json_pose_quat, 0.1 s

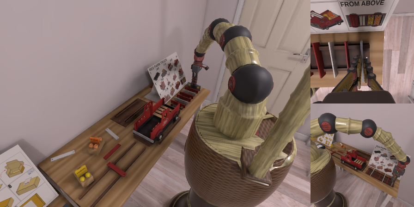R 255 -751 61, 0 0 -100, -27 -96 0, 4. Base. Camera 178 557 799, 25 -76 -60, -95 -32 1
{"arm": {"position": [0.255, -0.751, 0.061], "rotation": [0.001, -0.991, 0.135, 0.001], "gripper": 0.004}, "base": [0.000, 0.000, 0.000]}

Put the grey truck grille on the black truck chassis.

{"arm": {"position": [0.255, -0.751, 0.064], "rotation": [0.000, -0.991, 0.136, 0.000], "gripper": 0.000}}
